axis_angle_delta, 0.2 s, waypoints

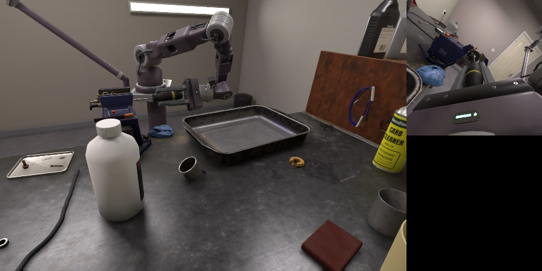R 287 64 1005, 35 -94 0, -55 -21 81, 35. Camera 1059 171 1256, -89 6 -46, 5 100 3

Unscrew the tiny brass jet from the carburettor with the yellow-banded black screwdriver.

position: 0.0 0.2 0.0; rotation: 0.37 -0.93 0.00 18.2; gripper: 2.5
